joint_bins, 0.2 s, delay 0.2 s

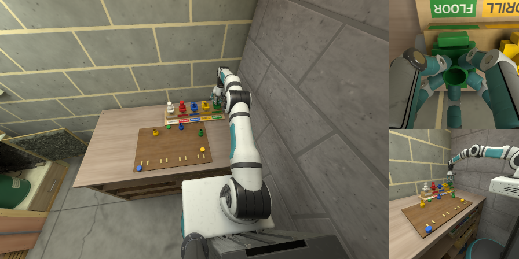R joints 8 69 40 1 71 -45, 792 -104 147, 0 1 -100, 81 59 1, 25, tips 0 -19 146, 20 -5 146, 13 17 146, -12 17 146, -18 -6 146. Torso joints 760. Base. Head -7 54. Camera 17 177 876, 58 -7 -81, -12 -99 0

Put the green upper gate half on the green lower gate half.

128 128 128 128 127 128 17 128 128 128 128 128 128 127 128 127 128 129 129 127 127 129 128 128 128 128 128 128
